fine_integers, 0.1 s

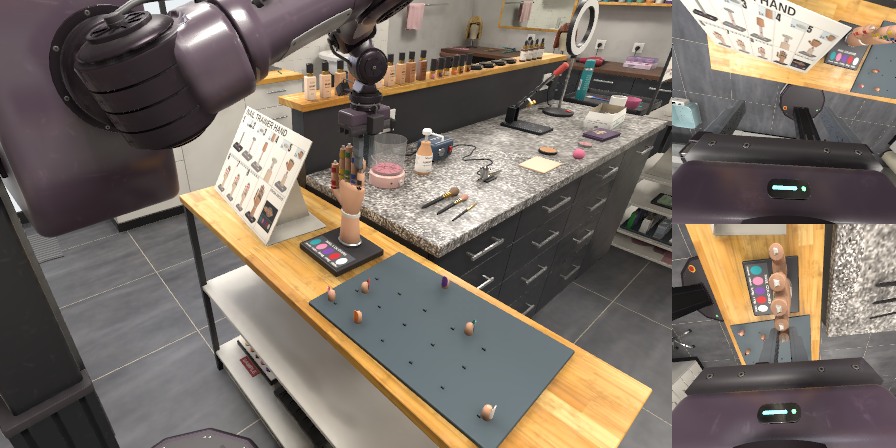R 571 -61 1099, 0 0 -100, 99 -13 0, 15. L 443 246 1277, 0 0 -100, 0 -100 0, 110. Base. Camera -81 -623 1437, 61 61 -51, 71 -71 1
57101,-6104,109940,-23541,-20749,-40,1455,44304,24619,127747,31408,5,-38,11000,0,0,0

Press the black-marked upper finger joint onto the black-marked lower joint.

57162,-5958,110174,-23543,-20757,-37,0,44292,24616,127780,31419,3,-29,11000,3,5,-3
